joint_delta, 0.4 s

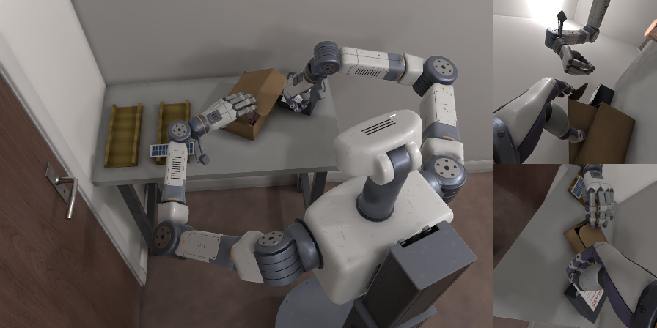R joints 90 39 -76 105 85 -80 5, 526 -105 940, -2 -25 -97, 52 82 -22, 0, tips 16 44 123, 25 52 125, 6 50 125, -10 41 60, -22 41 55. L joints 51 36 -44 80 134 -58 -99, 606 63 914, 34 -74 -57, 29 67 -69, 87, tips 6 -2 124, 21 -100 125, 4 -107 125, -13 -107 122, -28 -103 103. Torso joints 568. Base. Camera -284 435 2049, 52 -22 -83, -44 -90 -4

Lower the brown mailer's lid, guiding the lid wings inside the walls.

R500497500492502500495500t500503499i499498499m500499500r500500499l501500500 L493487498477505490490509t522519496i500503501m500500500l500499500 T499 B500500500
